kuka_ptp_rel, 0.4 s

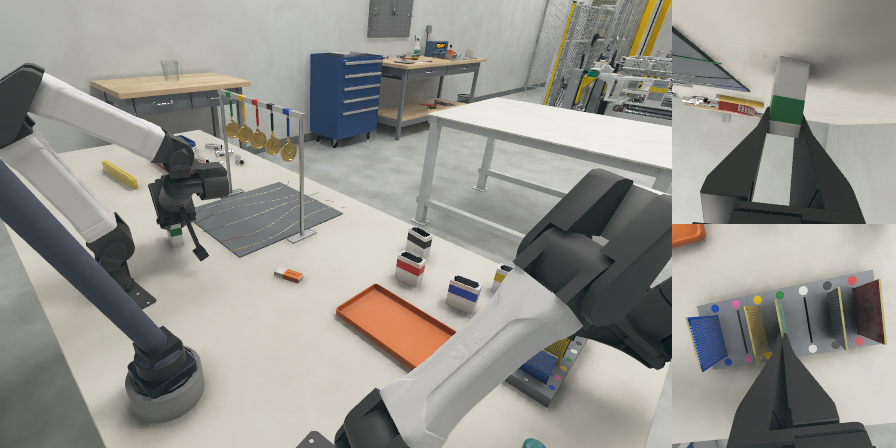R joints -32 45 60 87 69 62, 445 -429 78, 4 41 -91, 99 -12 -1, 1. L joints 20 -23 147 60 143 94, 231 354 50, 23 76 -60, -95 30 1, 25. Camera -150 -412 498, 70 53 -48, 63 -78 4

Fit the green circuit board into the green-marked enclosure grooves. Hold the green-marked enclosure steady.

R: PTP_REL {A1 -0.08, A2 -0.73, A3 0.49, A4 -0.22, A5 -0.08, A6 -0.03}
R: GRIP(0.0)
L: PTP_REL {A1 0.68, A2 -0.64, A3 -1.06, A4 1.71, A5 0.00, A6 -0.04}
L: GRIP(14.5)
